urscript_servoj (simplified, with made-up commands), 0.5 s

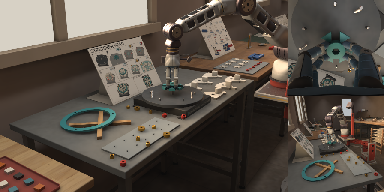R joints -58 48 64 0 68 -63, 669 598 101, 0 0 -100, -51 86 0, 32, tips 19 -24 146, 18 24 146, -18 24 146, -18 -24 146. Torso joints 373. Base. Camera -132 1877 584, 57 -75 -34, -80 -60 -2
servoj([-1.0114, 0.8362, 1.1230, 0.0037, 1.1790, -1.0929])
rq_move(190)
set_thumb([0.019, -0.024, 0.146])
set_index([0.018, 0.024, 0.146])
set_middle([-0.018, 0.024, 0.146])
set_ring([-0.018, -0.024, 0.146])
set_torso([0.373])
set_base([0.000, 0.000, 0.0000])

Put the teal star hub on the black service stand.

servoj([-1.0114, 0.8465, 1.1365, 0.0038, 1.1544, -1.0930])
rq_move(220)
set_thumb([0.018, -0.009, 0.141])
set_index([0.020, 0.003, 0.138])
set_middle([-0.016, 0.003, 0.138])
set_ring([-0.016, -0.002, 0.138])
